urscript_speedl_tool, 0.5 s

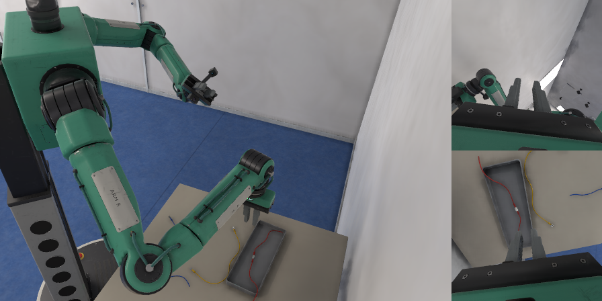R 104 840 731, 1 100 1, -89 1 45, 15. L -35 566 999, 32 -48 -81, -78 -62 6, 22. Camera 988, 2 63 78, 100 -3 0

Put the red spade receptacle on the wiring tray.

speedl(in_tool([0.001, 0.004, -0.012, 0.00, 0.00, 0.00]), a=5) # right
rq_move(219) # right
speedl(in_tool([0.000, 0.000, 0.000, 0.00, 0.00, 0.00]), a=5) # left
rq_move(203) # left
